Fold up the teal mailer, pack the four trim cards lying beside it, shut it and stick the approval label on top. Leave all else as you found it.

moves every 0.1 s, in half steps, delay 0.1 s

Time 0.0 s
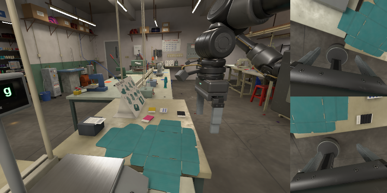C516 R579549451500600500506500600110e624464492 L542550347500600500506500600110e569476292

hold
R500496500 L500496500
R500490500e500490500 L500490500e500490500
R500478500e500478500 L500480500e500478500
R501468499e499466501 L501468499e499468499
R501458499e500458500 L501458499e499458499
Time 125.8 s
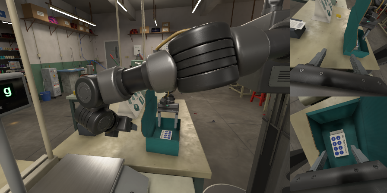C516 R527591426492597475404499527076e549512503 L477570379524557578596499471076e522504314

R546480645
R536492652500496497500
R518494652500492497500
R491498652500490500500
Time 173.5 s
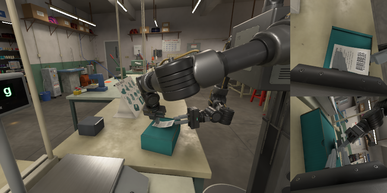C516 R537586424401509488490401504016e626582489 L513593432520586546592500460000e518516344

R555472586500500500500e569486579 L504478498e494480495
R543472594e563480585 L510470495
R535470590 L537478482
R534470586 L558490474
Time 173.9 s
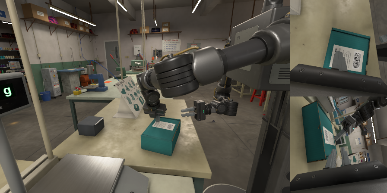C516 R549580441401510488490401504016e641579507 L515589432520587546592500460000e518513341

R529476573 L550508477
R522480560 L522520490
R512490538 L504530498
R505496518 L499532501
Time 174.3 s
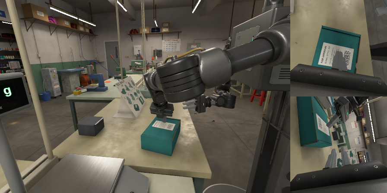C516 R554576454401509488490401504016e646574519 L522591428520587546592500460000e519517338

L500522500
hold
L503504500500500500510
L501500501500500500505
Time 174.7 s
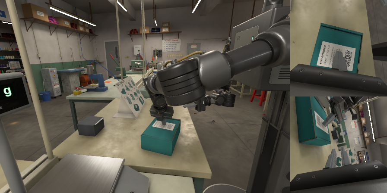C516 R555575455401509488490401504016e646574520 L522593428520587546592500460000e520518338

hold
hold
hold
L499490499
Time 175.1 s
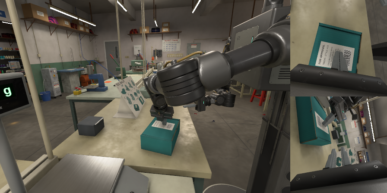C516 R555576455401509488490401504016e646574520 L522593428520587546592500460000e520518338

L504482498
L525482493500498500500
L547490486
L547500483500498500500
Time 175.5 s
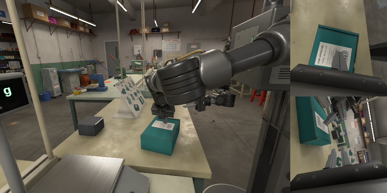C516 R555576455401509488490401504016e646574520 L525591427520587546592500461000e519517337

L532508488
L514512493
L506514500
L499510501
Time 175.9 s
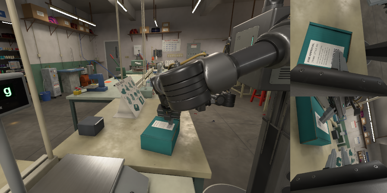C516 R555576455401509488490401504016e646574520 L531592425519587546592500461000e521519333

L500508500
L500506500
L500506500
L500506500
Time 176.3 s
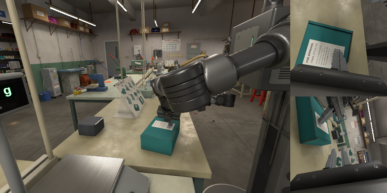C516 R555576455401509488490401504016e646574520 L531594425519587546592500461000e521520334

L500506500
L500508500
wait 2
L500496500
L494486500
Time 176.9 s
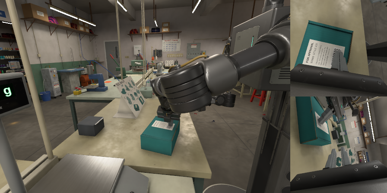C516 R555576455401509488490401504016e646574520 L531594425519587546592500461000e521520334

L470480513
L448484523
L449494524
L470506513
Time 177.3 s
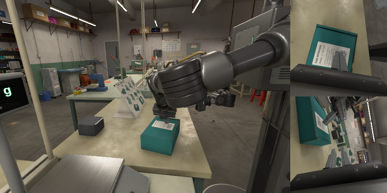C516 R555575455401509488490401504016e646574520 L524591428519587546592500461000e520518336

L488510505
L497510500
L500508500
L500508500
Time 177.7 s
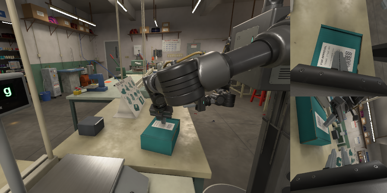C516 R555575455401509488490401504016e646574520 L521593429519587546592500461000e520518339

L500508500
L500508500
hold
L500510500
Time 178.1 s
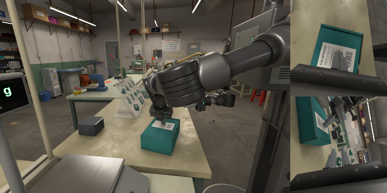C516 R555575455401509488490401504016e646573520 L521593429519586546592500461000e520519339

hold
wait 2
L498466493499500499540e492472491
L492426482500500500540e487448478
L477408450500500500540
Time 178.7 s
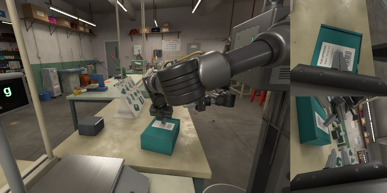C516 R555576455401509488490401504016e646574520 L521590429520586546592500461001e519518338

L466428414500500500540
L454454389500500500527
L449470380
L450482384
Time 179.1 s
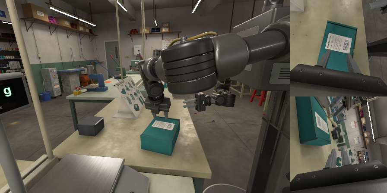C516 R555575455401509488490401504016e646574520 L514577412519587546592501461050e520507325

L452484391
L459484402e524472436
L462484410e518470449
L470488425
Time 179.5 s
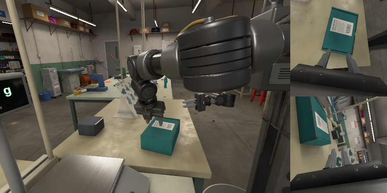C516 R555575455401509488490401504016e646573520 L506574391519586547592500461050e525502309

L477492442
L485496468
hold
L500500500
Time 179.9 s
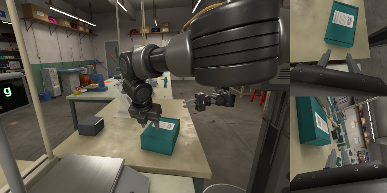C516 R555575455401509488490401504016e646574520 L501572381519586546592500461050e527499303

hold
hold
hold
hold
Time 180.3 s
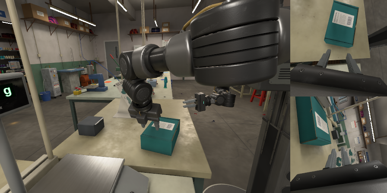C516 R555576455401509488490401504016e646574520 L502572381519587546592500461050e527499303

hold
hold
hold
hold
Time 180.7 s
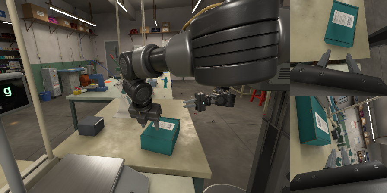C516 R555576455401509488490401504016e646574520 L502572381519587546592500461050e527499303

hold
hold
hold
hold
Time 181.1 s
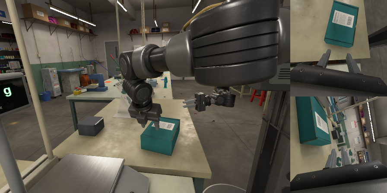C516 R555576455401509488490401504016e646574520 L502572381519587546592500461050e527499303

done
